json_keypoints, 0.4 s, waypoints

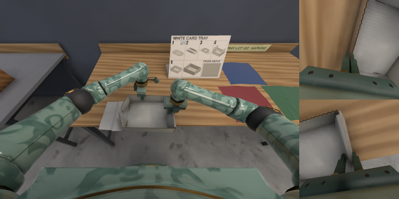R 419 -126 49, 1 3 -100, -3 -100 -3, 20. L 525 48 50, -5 2 -100, -100 2 5, 2. Base. Head 0 54. Camera 136 1 571, 58 0 -81, 0 -100 0
{"right": {"points": [417.8, -129.3, 168.8, 419.4, -105.7, 49.4, 418.3, -146.1, 48.2]}, "left": {"points": [530.6, 45.5, 169.8, 513.8, 47.9, 50.5, 535.8, 47.6, 49.5]}, "base": [0.0, 0.0, 0.000], "head": [0.001, 0.948]}

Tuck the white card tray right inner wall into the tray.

{"right": {"points": [418.3, -131.2, 169.3, 418.6, -113.9, 49.6, 417.7, -144.3, 49.0]}, "left": {"points": [531.2, 44.8, 170.5, 515.1, 45.7, 51.1, 535.1, 45.6, 50.1]}, "base": [0.0, -0.1, 0.000]}
